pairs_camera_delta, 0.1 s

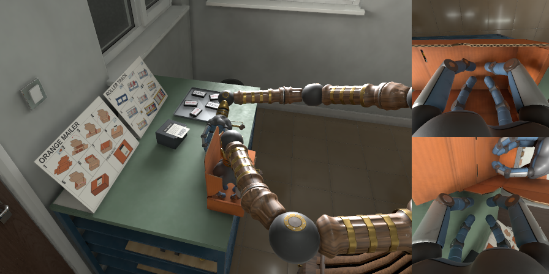R 35 67 1298, -23 92 -31, -79 -37 -49, 47, tips 0 -33 179, 33 0 179, 0 33 179, -33 0 179. L 96 226 1153, 3 74 67, 48 58 -66, 34, tips 0 27 179, 27 0 179, 0 -27 178, -27 1 178. Base. Camera 1783, -2 -74 -67

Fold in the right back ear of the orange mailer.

R: position x=+0 y=+1 z=+0 grip=-1 index index_x=+0 index_y=+0 index_z=+0 middle middle_x=+0 middle_y=+0 middle_z=+0 ring ring_x=+0 ring_y=+0 ring_z=+0 | L: position x=+1 y=+10 z=+7 rotation rx=+0.0 ry=+0.5 rz=-0.4 grip=+4 thumb thumb_x=+0 thumb_y=+0 thumb_z=+1 index index_x=+0 index_y=+0 index_z=+0 middle middle_x=-1 middle_y=-2 middle_z=+2 ring ring_x=-2 ring_y=-3 ring_z=+2 | base forward=+0 left=+0 turn_left=+0.0
